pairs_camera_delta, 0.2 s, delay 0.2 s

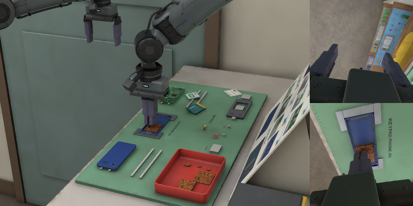R -12 43 1354, 2 90 43, 92 15 -35, 4. L -173 -213 1686, 2 90 43, 93 15 -34, 94. Base. Camera 661, -2 -90 -43

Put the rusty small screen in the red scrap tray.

R: position x=+0 y=+7 z=+3 grip=+3 | L: position x=+0 y=+0 z=+0 | base forward=+0 left=+0 turn_left=+0.0
